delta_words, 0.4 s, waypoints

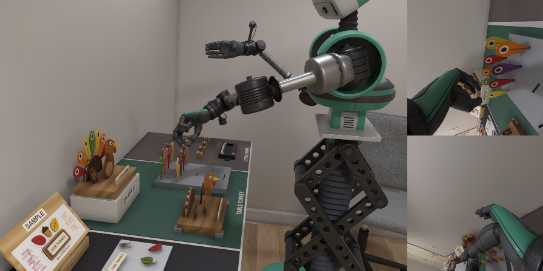R 79 132 1628, -37 1 -93, -93 5 37, 96, tips 15 -12 123, 21 106 124, 4 106 125, -13 107 122, -28 104 102. L -45 438 1286, -24 65 -72, 95 1 -31, 13, tips 15 -33 125, 24 -61 126, 6 -61 125, -10 -40 66, -21 -39 60. Base. Camera 589, 2 30 95, 100 -5 0

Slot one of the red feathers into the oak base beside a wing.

R right 1 up 1 near 1 tipaway 0 L left 7 down 17 away 16 ccw 4 open 1t500500500r500500500l500500500 B500500500
